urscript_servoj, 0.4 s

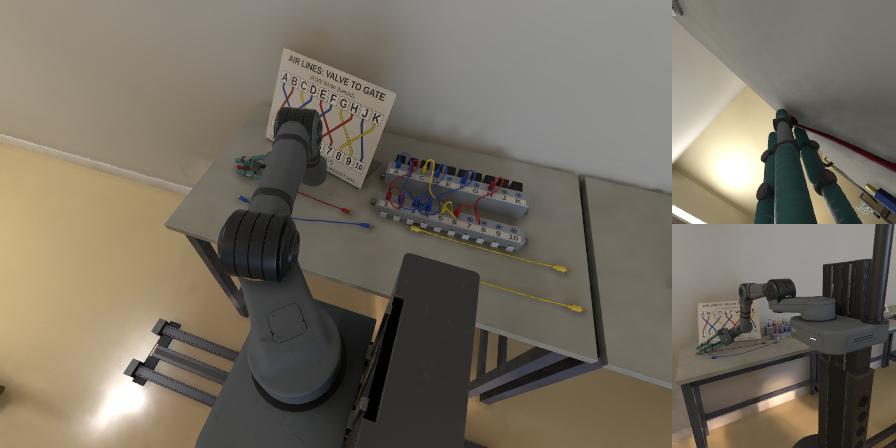R joints 48 31 84 80 81 76 -94, 508 -537 22, 92 -13 -37, -36 6 -93, 26. Torso joints 834. Base. Camera -37 101 797, 19 -54 -82, -95 -32 0
servoj([0.8410, 0.5433, 1.4744, 1.3882, 1.4123, 1.3180, -1.6401])
rq_move(204)
set_torso([0.834])
set_base([0.000, 0.000, 0.0000])

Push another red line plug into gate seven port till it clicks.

servoj([0.8397, 0.5425, 1.4727, 1.3894, 1.4156, 1.3043, -1.6309])
rq_move(214)
set_base([0.000, 0.000, -0.0001])
